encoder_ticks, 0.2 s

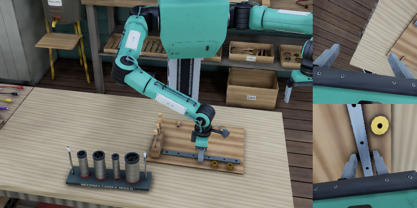R joints 84 15 -104 74 88 -73 -14, 655 -35 805, 1 0 -100, 96 -26 0, 36. L joints 101 54 -92 91 97 -97 37, 623 357 1048, 0 0 -100, 0 -100 0, 110. Torso joints 603. Camera 1808 -307 1923, -81 6 -59, 8 100 -1
3007,2218,864,2896,3054,1215,1887,36,3195,2664,1006,3084,3146,943,2472,110,603

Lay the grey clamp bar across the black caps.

3005,2218,863,2895,3052,1217,1887,36,3195,2664,1006,3084,3146,943,2472,110,603
